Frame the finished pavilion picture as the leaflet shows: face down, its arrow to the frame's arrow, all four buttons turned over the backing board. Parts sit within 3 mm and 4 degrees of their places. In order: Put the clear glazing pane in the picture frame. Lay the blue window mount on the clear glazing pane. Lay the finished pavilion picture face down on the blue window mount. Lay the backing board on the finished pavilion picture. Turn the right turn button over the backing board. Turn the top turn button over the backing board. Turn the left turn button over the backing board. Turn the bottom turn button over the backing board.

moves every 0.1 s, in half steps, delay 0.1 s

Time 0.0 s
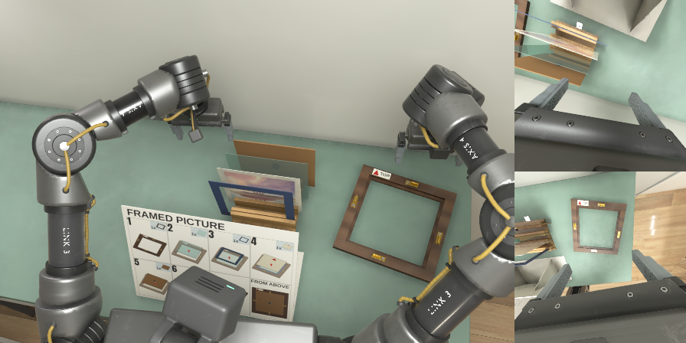C562 R563733370500600500600500491110e573661307 L443745400500600500400500510110e398672356

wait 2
R502498499
R507496496
R512492492503502501500
R515490490505502502500
R520488486505502502500
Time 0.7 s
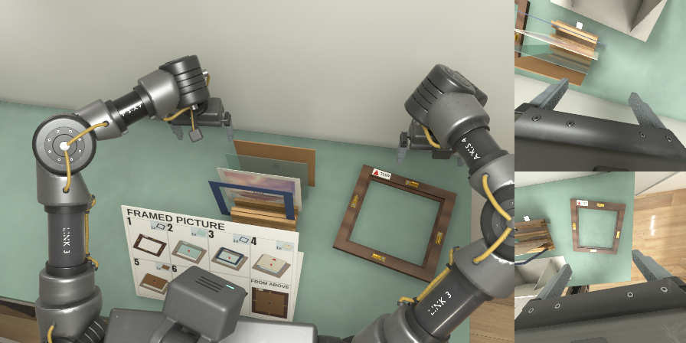C562 R565733370500600500600500491110e574661306 L443746400500600500400500510110e398672356

R525488483505504502500e514494469
R529486481505504502500e514494464
R532484478506504504500e519496457
R534484474509504505500e524500453
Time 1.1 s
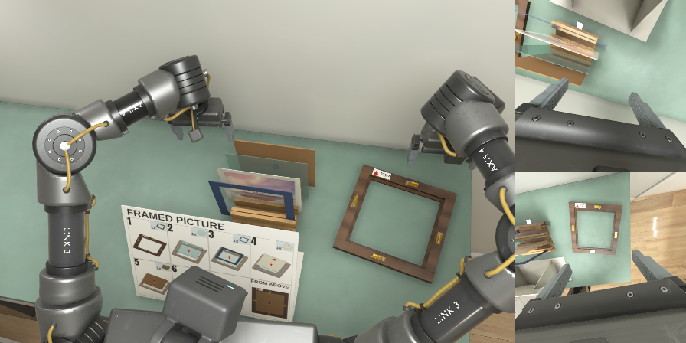C562 R570730367498600504599502488110e577660300 L443745400500600500400500510110e398672356

R537484471509504505500e526502447
R540486467510504506500e529506446
R541486465510504506500e529508441
R540490463511504508500e532512438
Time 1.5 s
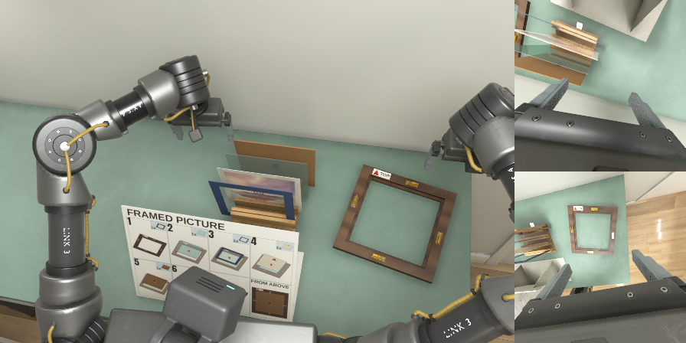C562 R577727361495599511599507486110e582660290 L443745400500600500400500510110e398672356

R537494462511502508500e533516435
R536496460512502510500e534522432
R534500461512502512500e535530431
R530506461513500514500e537536431
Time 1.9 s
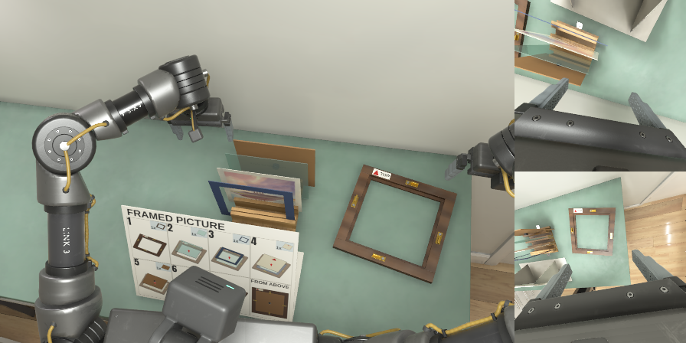C562 R585726353489598519598514485110e589664276 L443745400500600500400500510110e398672356

R526512463515498513500e536542433
R520516464516496514500e536550433
R513520467515496517500e536558438
R505524473516494519500e536562447
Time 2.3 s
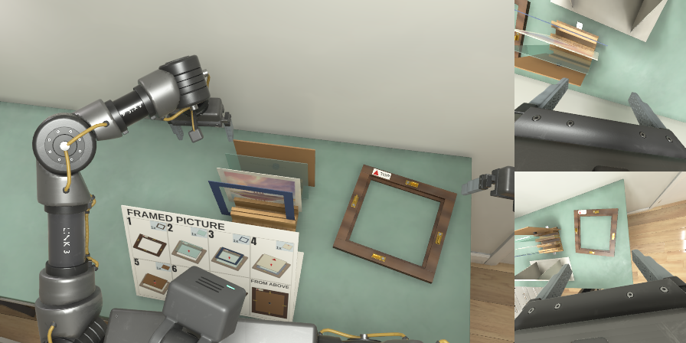C562 R590728346479593529596525488110e597673262 L443746400500600500400500510110e398672356

R497530481518490518500e537570453
R488532488518486518500e536576460
R478530495518484518500e534580470
R467530501520482517500e531582481
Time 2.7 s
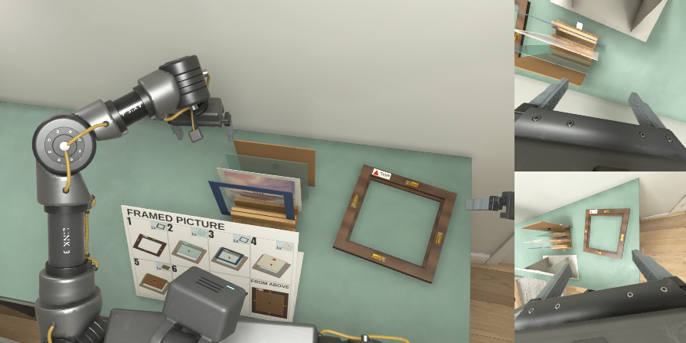C562 R590733341465585538592539498110e604687252 L443745400500600500400500510110e398672356

R457528508520478519500e531586490
R447524515522476518500
R443520524524476517500
R454516538525484515500
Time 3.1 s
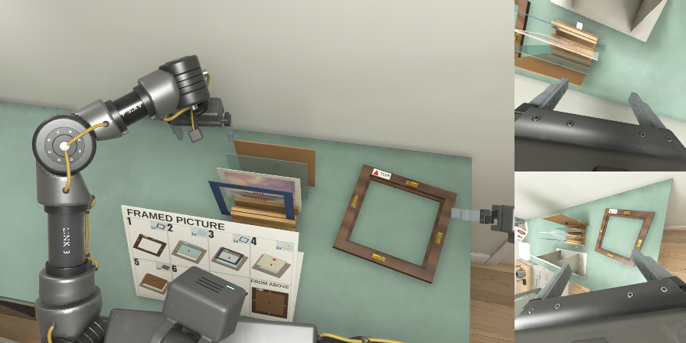C562 R582739343448574544585549518110e611704250 L443745400500600500400500510110e398672356

R468514549524494513500
R479510557525500515500e509544509
R481504556525504515500e506540508
R478500560526504516500e507536510
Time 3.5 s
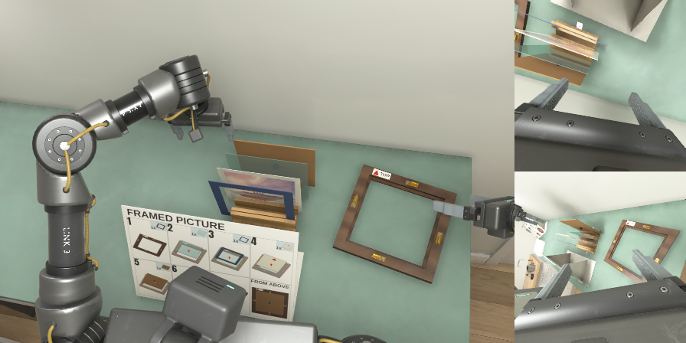C562 R574742352439560551579553532110e613715252 L443746400500600500400500510110e398672356

R473496558528504515500e505534511
R463494560529500513500e506536526
R451488564532498507500e505532538
R440484565531496500500e506524553
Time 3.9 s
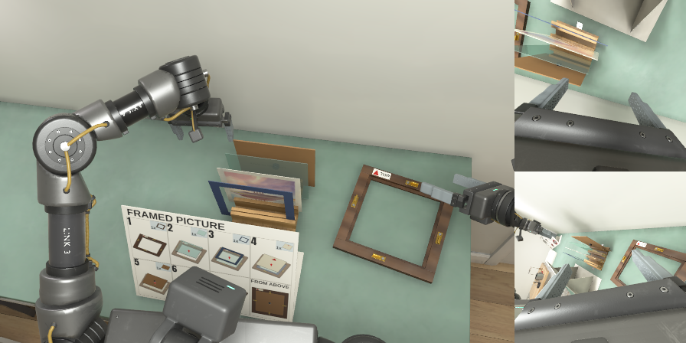C562 R569742364434543561573554542110e615723256 L443745400500600500400500510110e398672356

R434482561530494498500
R431474558530494497500
R429470555530494497500e499500558 Le500500500
R428464549529496495500e496488555
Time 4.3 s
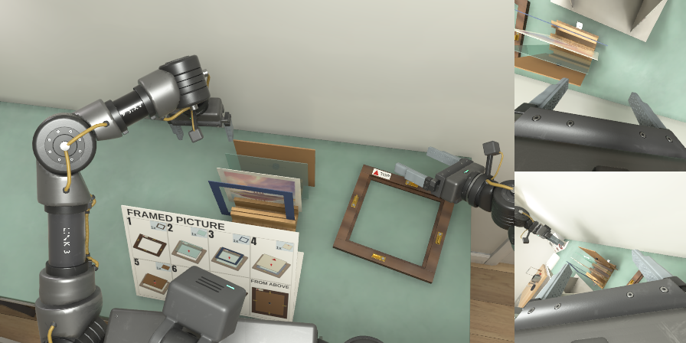C562 R556738377431530566572543555110e615728267 L443745400500600500400500510110e398672356

R427456547530496494500e493478559
R424458544529494490500e492468562
R423486542518486478500e486454576
R419518544504474462500e472436603
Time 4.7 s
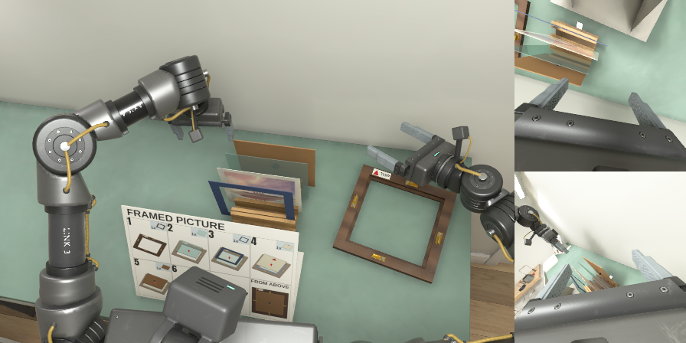C562 R541730386430520568571528565110e614724279 L443745400500600500400500510110e398672356

R421544543492464453500
R425552537487462451500
R432546529486464453500
R440536518486466453500
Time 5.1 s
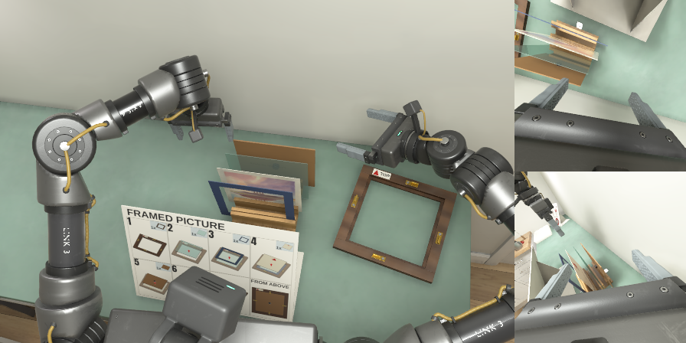C562 R526737394425542551560509580110e607711301 L443745400500600500400500510110e398672356

R448528512487466455500
R452520506486468458500
R455514504487472460500
R459506502488474461500
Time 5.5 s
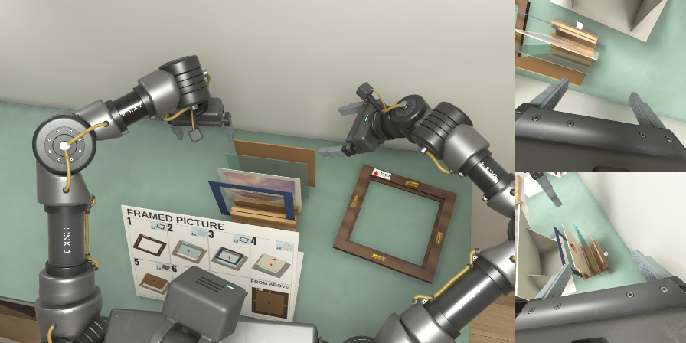C562 R515743397432568529541502591110e593698320 L443745400500600500400500510110e398672356

R463500498487476464500
R464494495488478466500
R465488493489482468500
R466486494490488469500
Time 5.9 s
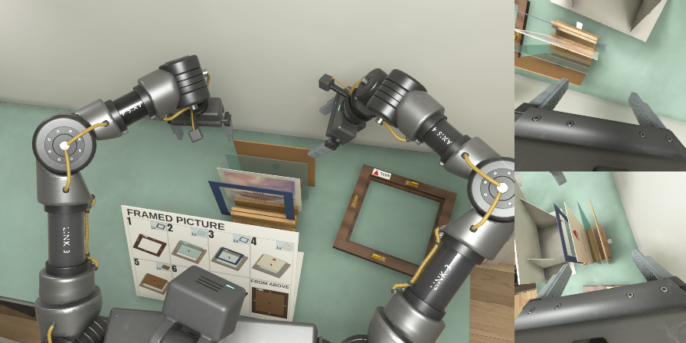C562 R507744397448585511524502597110e575684331 L443746400500600500400500510110e398672356

R470484497490492471500
R471482496493494472500
R473480495494496474500
R475478494496498478500
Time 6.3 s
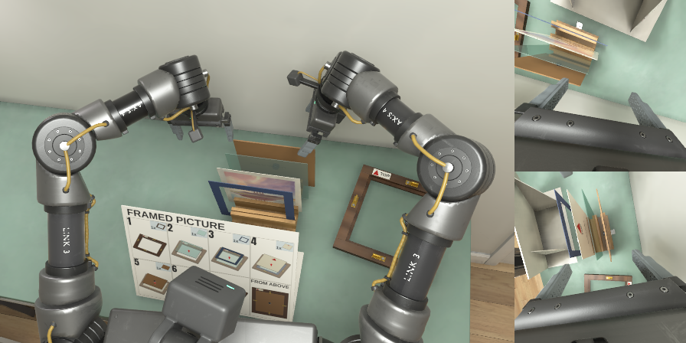C562 R501741396466594502518504598110e555673336 L443745400500600500400500510110e398672356

R476476496497498479500
R478478495498498479500
R478476495499500480500
R479478493498502483500
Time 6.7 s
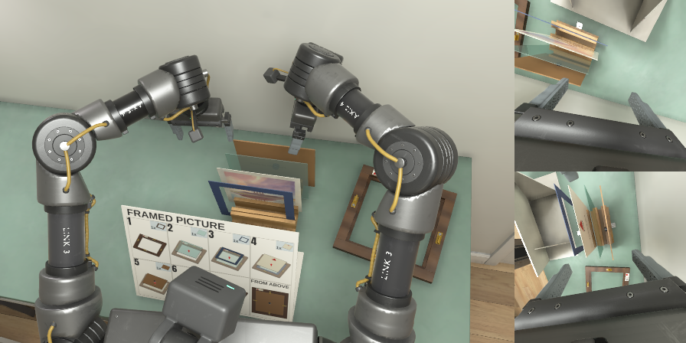C562 R496736396481598499517504598110e539667337 L443745400500600500400500510110e398672356

R481478494499502485500
R481482494500500487500
R482482495501500488500
R484486494501502488500
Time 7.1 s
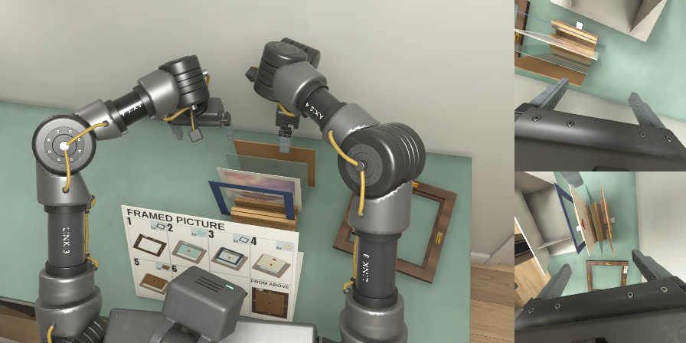C562 R492732394491600499518502598110e526663335 L443745400500600500400500510110e398672356

R487486495500502491500
R489488496501502493500
R492490497
R494494496500500496500
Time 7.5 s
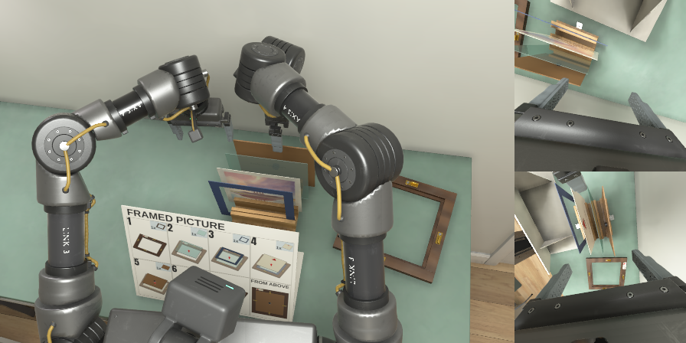C562 R489729394498600500519501598110e518661334 L443745400500600500400500510110e398672356

hold
R497498499
hold
hold
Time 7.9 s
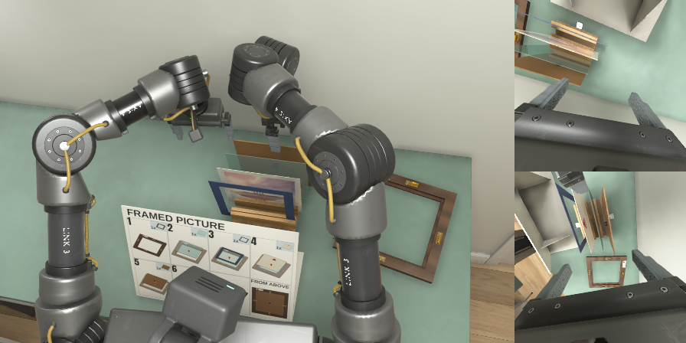C562 R488728393500600500519500598110e516660333 L443745400500600500400500510110e398672356

hold
R500510500500500500493 L498500496500504500500
R500522500500500500472 L496500495500510500493e495490494
R500544500 L490498494500520500500e488488490
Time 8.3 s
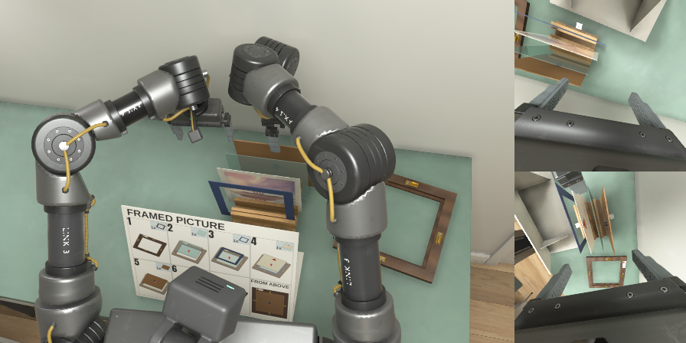C562 R488729393500600500519500598110e516661333 L443746399500600500401500511110e397672356

R502564499500502500460 L487498491500526500487e484488490
R502582499500502500463 L485500487500534500500
R500592500500500500460 L482500486500538500494
R500588500500500500471 L482500486500538500500
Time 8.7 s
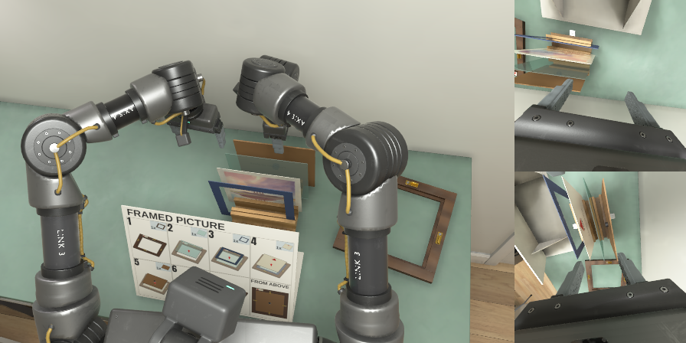C562 R488743393500600500520500598055e522666338 L440745397500600500405500531090e394670354

R500576500502500499479e523532524 L482500486500538500493
R500554500 L482500486500538500500
R499532498 L481498485500538500493
R499514498 L481498485500538500500
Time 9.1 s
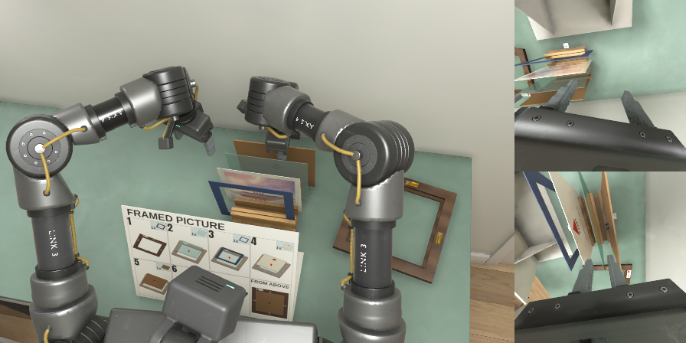C562 R488757393501600500520500598026e527673344 L436746395500600500417500555076e390668353

L481500485500540500493
L482500486500538500500
L482500486500538500493e484486486
R500500500 L482498486500538500500
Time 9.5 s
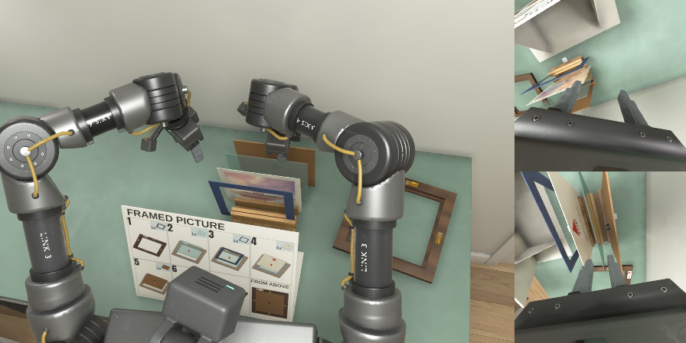C562 R488758393500600500520499598026e527674344 L433746392500600500435500576062e385666351

L481498485500540500493
L483500484500540500500
L482500486498538501493
L482500486498538501500
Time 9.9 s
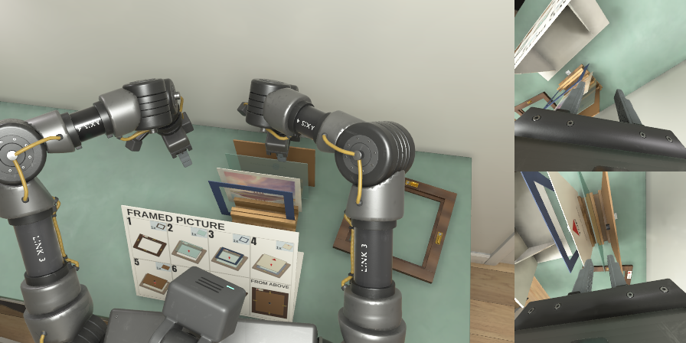C562 R488758393500600500520499598026e527674344 L429745389500600500458500591048e381664348

L482500486500538500493
L484500486500538500500
L482498486500538500493
L482498486500538500500
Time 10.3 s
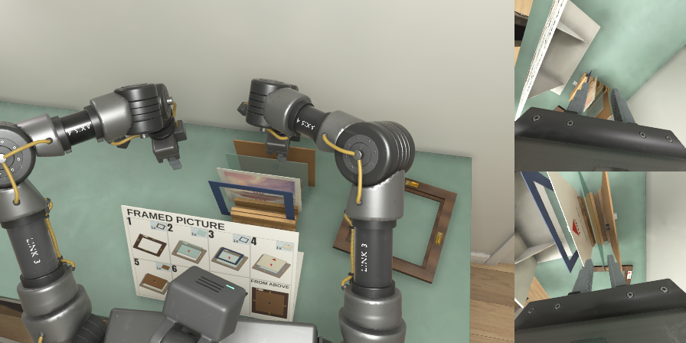C562 R488758393500600500520499598026e527674344 L426745386500600500484500599034e377662346

L482500486500538500495e485488483
L482500486500536500500
L485500487500532500500
L489500492500524500500
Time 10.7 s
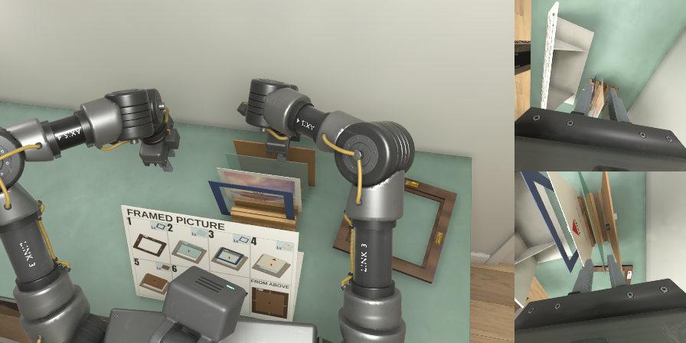C562 R488758393500600500520499598026e527674344 L422745384500600500510500599028e374660343

L493500495500514500500e492502502
L496500497500506500500e493504504
L499500498500502500497e497502504
Le501500502
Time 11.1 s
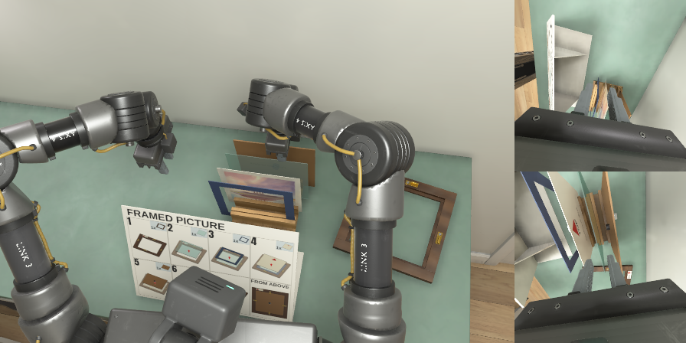C562 R488758393501600500520499598026e527674344 L421746383500600500520500598028e372660343

hold
hold
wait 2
R500508500
R500520500
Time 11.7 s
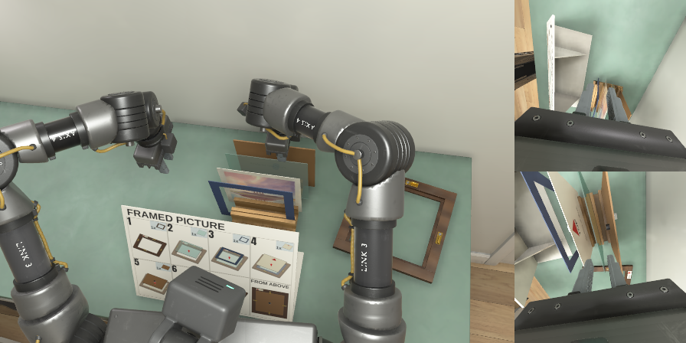C562 R488758393501600500520499598026e527674344 L421745383500600500520500598025e372660343

R500534500
R500544500
R500550500
R500550500
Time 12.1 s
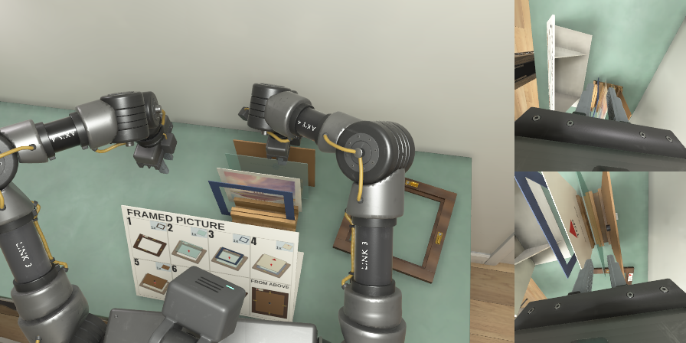C562 R488764393501600500520499598026e528677347 L421745383500600500520500598025e372660343

R500540500
R502528499
R502514499
hold
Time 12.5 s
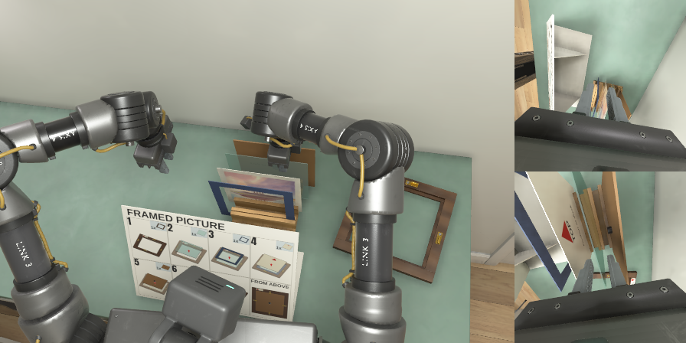C562 R488772393500600500520500598026e529682350 L421746383500600500520500598025e372660343

hold
R500498500500500500474
hold
hold
hold
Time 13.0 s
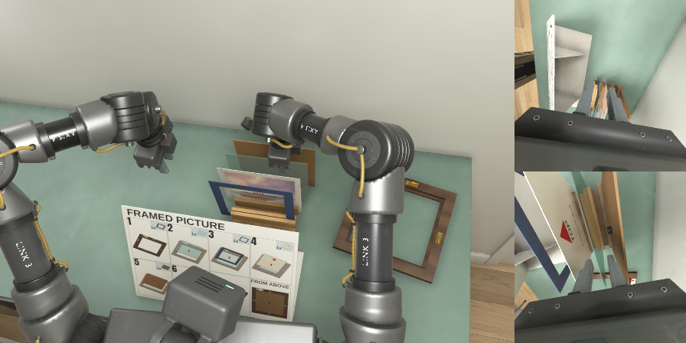C562 R488773393500600500520499598020e530683350 L421745383500600500520500598025e372660343

hold
hold
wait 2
R500486500
R500470500
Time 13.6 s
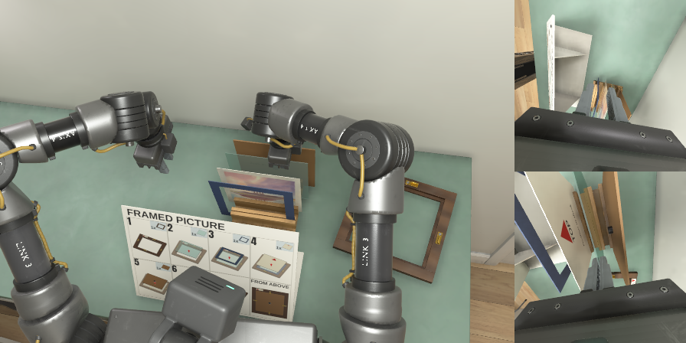C562 R488773393500600500520500598001e529683350 L421745383500600500520500598025e372660343

R500444500
R503428501e493456472
R519422497e506450466
R542432491e527456464
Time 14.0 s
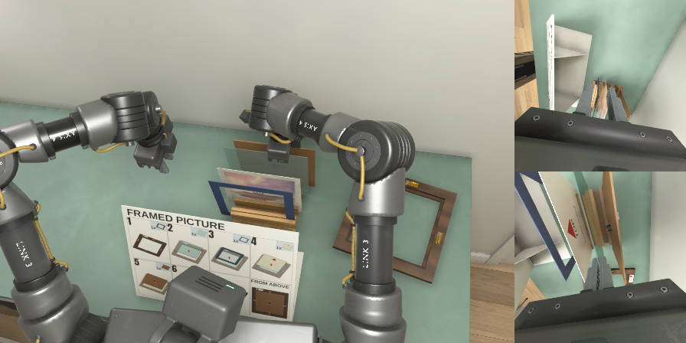C562 R488763393500600500520500598001e529677347 L421746383500600500520500598025e372660343

R574458484e560470468
R601484479e583482469
R616498477e593490468
R616500477e589494463
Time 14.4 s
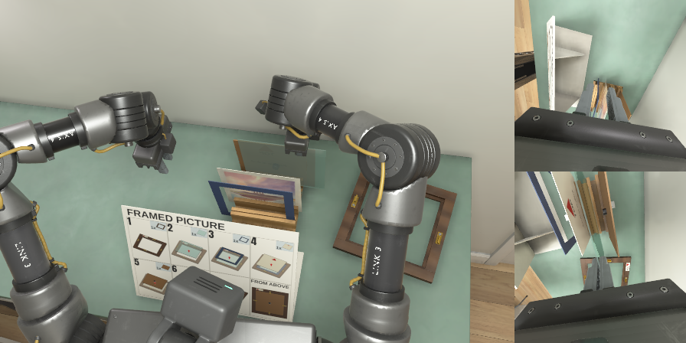C562 R501754391501600500520499598001e539670340 L420745383500600500520500598025e372660343

R613498476e585498461
R613498476e583502460
R611498477e585514465
R613500476
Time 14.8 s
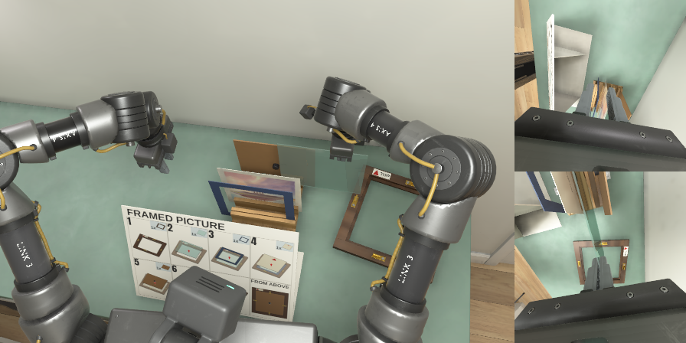C562 R524754386500600501520499598001e557670332 L421746383500600500520500598025e372660343

R612502474497506504500
R603502470496512506500
R572504469496522511500
R537504471495532513500
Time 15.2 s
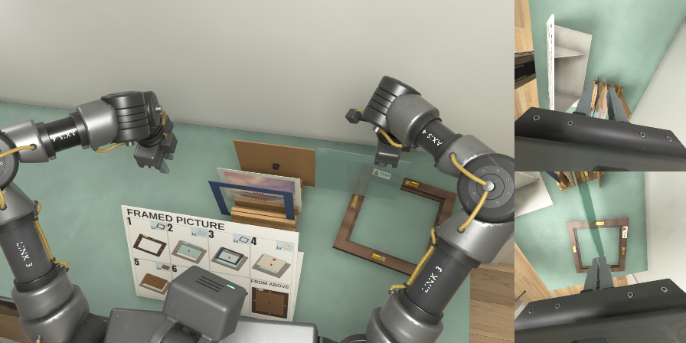C562 R547754381498600499524501597001e573673324 L421746383500600500520500598025e372660343

R515506475494536514500
R508506476492536515500 L498500501
R506506477492536515500e535520476
R506506477493536517500e536520473
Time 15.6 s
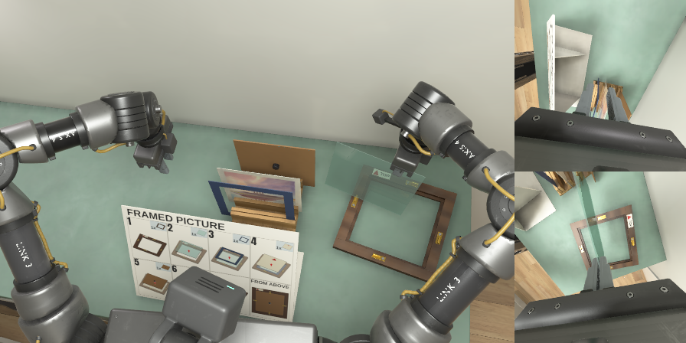C562 R552756375488599497545508589001e582678319 L421745383500600500520500598025e372660343

R508506476493536517500
R506506477493536517500
R507506479494536516500
R507508479494536516500
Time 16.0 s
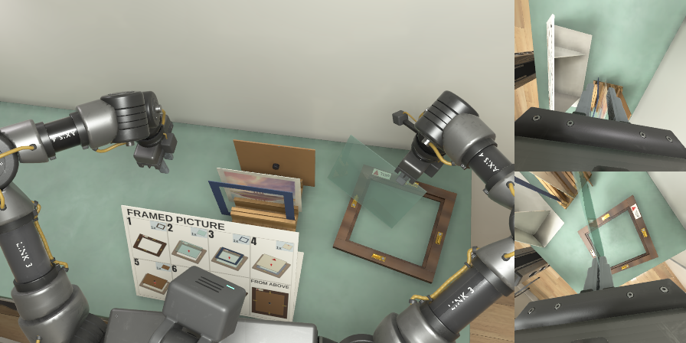C562 R554757371476597497565519574001e590683313 L421745383500600500520500598025e372660343

R508508480493536517500
R508510480493534517500
R507510483493536517500
R507510483494536516500
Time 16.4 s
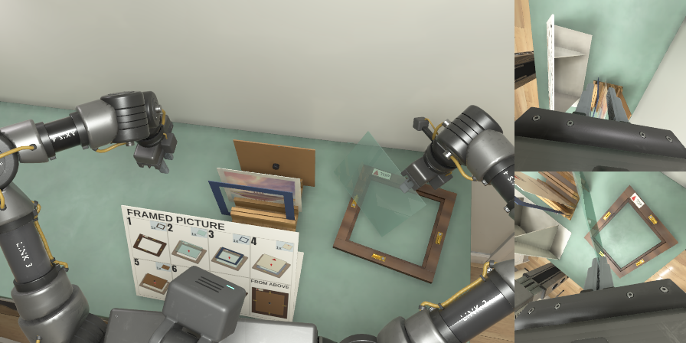C562 R556759367465593500578530555001e598690306 L421745383500600500520500598025e372660343

R507510483494536516500
R507512483493536517500
R506514484493534517500e528536457
R506516486493536517500e526536454
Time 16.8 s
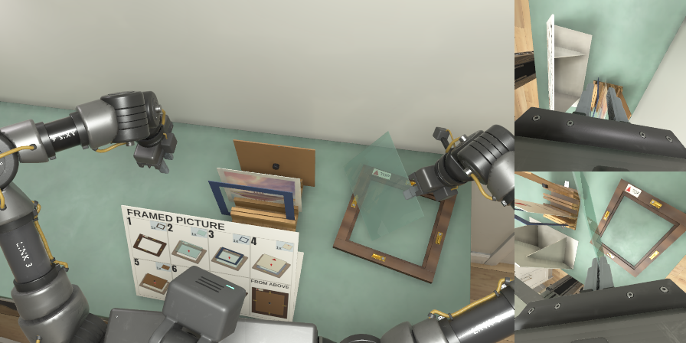C562 R557761363455589506586541532001e605699298 L421745383500600500520500598025e372660343

R507516488494536516500
R509516487494536516500
R509514487494536516500
R509516487493536517500
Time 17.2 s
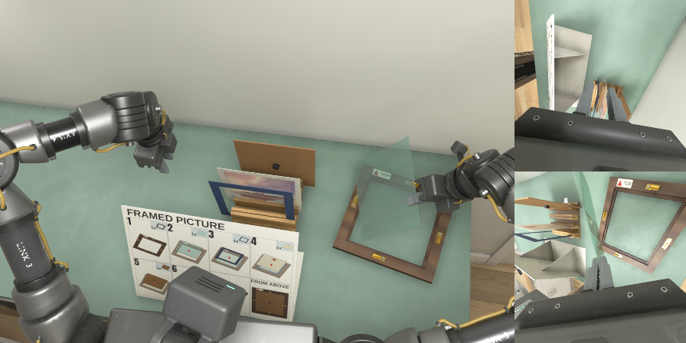C562 R559765361448584514585551508001e610707289 L421745383500600500520500598025e372660343

R510516488493534517500
R508518489494534516500
R506528490496532515500
R506540490497526512500
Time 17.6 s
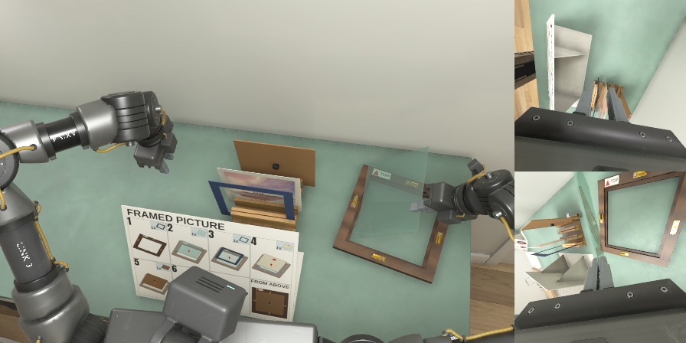C562 R561768358444579524578560484001e614716280 L421745383500600500520500598025e372660343

R505542493497514508500
R503536496499506503500
R500520500
R498508501
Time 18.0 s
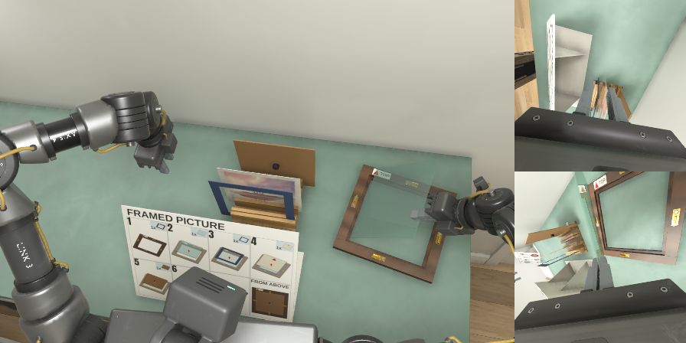C562 R562776357442576529572564474001e615722274 L421745383500600500520500598025e372660343

hold
hold
hold
hold
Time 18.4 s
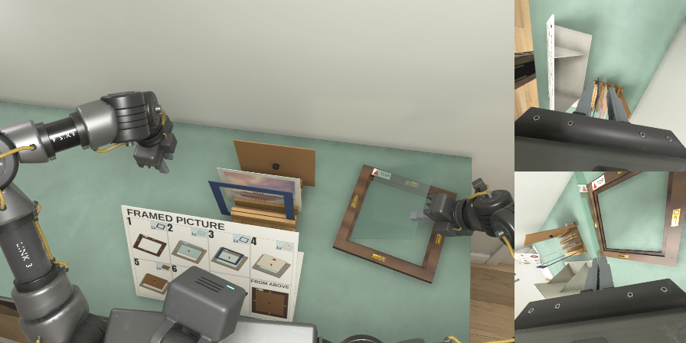C562 R562777357443576530572564473001e615722274 L421745383500600500520500598025e372660343

R498504501
R496512502
R493520504
R493524504
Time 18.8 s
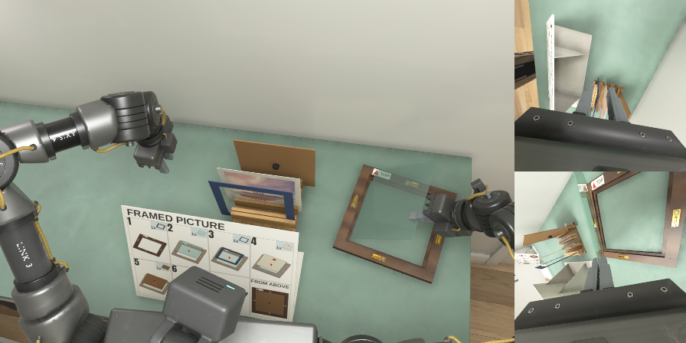C562 R561779357443576530572564473001e615722275 L421745383500600500520500598025e372660343

R493522504
R494516501
R493508495
R491502491
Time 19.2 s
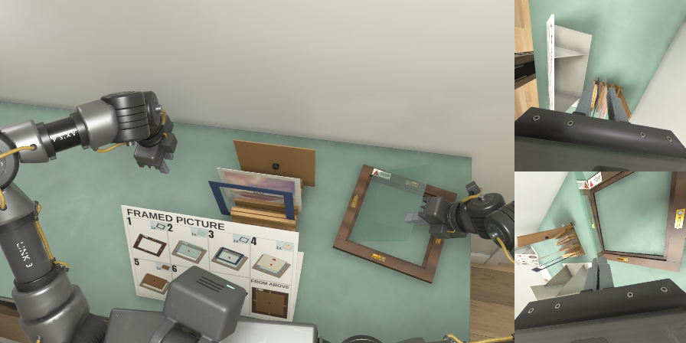C562 R560783358443576530572564473001e615723276 L421745383500600500520500598025e372660343

R494500496498498501500
R500502504495498503500
R503504510493500504500
R501504511493500504500
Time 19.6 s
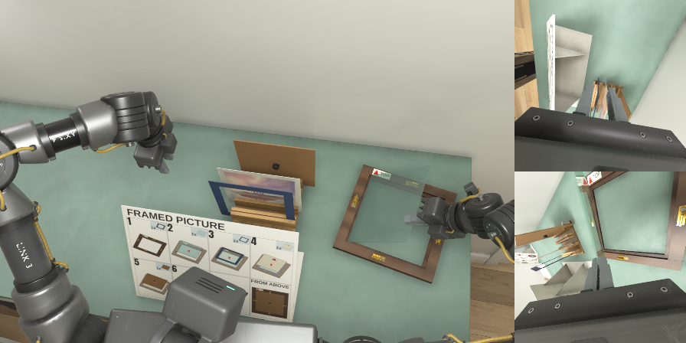C562 R559784358442576527571564472001e615722277 L421745383500600500520500598025e372660343

R496502511
R491502509498500501529
hold
R496500502
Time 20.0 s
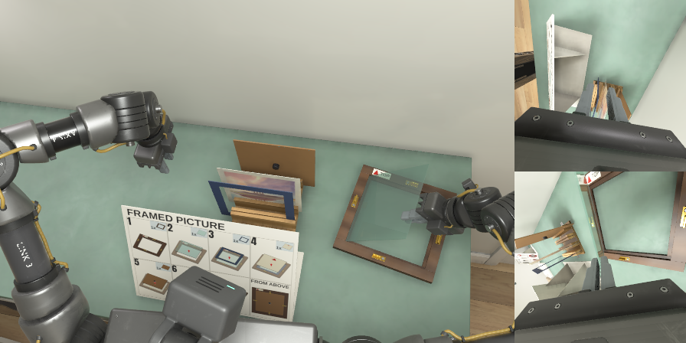C562 R558784360441576525570564470012e614721281 L421745383500600500520500598025e372660343

hold
R500500500
R505510497
R514522493
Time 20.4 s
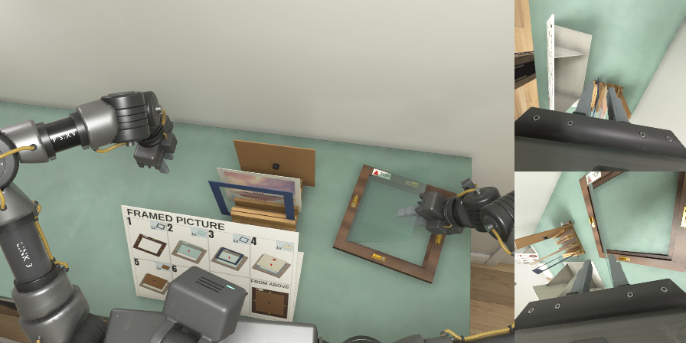C562 R558785360441576525571564470030e614721281 L421745383500600500520500598025e372660343

R524540490
R533556486
R537566484
R535566485
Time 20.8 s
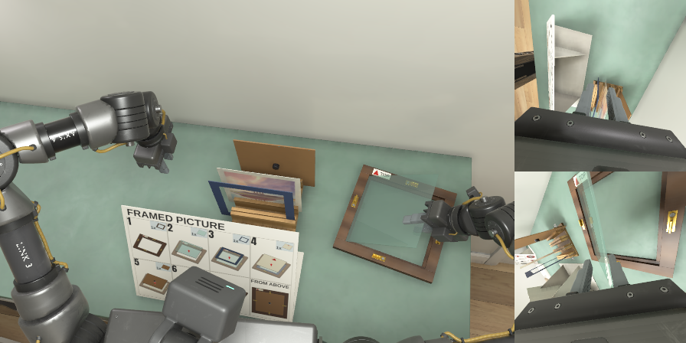C562 R564794358440576525570565470031e614723279 L421745383500600500520500598025e372660343

R537562484
R539560483e501524493
R537554484
R531546485
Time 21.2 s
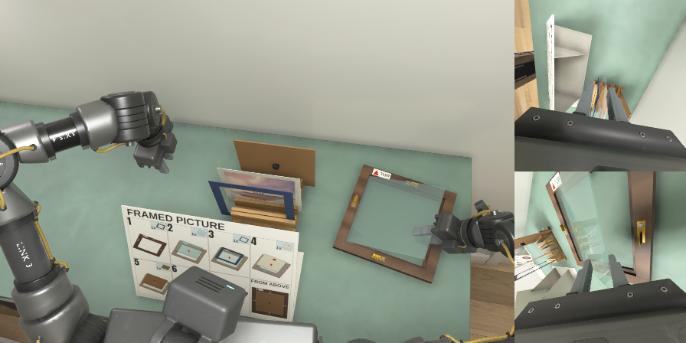C562 R571806355440576525570565471030e615728278 L421746383500600500520500598025e372660343

R526536490
R522526491
R520514490
R520504490
